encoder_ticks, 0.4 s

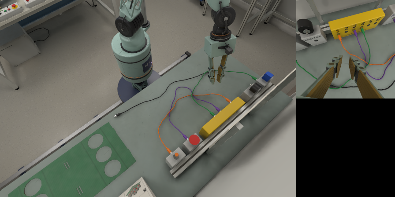R joints 0 18 128 -36 22 77, 662 -77 122, 26 -22 -94, -71 -71 -3, 27. Torso joints 32. Base. Camera 703 -707 953, -31 35 -88, 84 54 -8
2049,2252,3505,1638,2303,2927,27,32,0,0,2048

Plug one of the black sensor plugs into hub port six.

2120,2224,3556,1592,2322,3039,27,32,0,0,2048
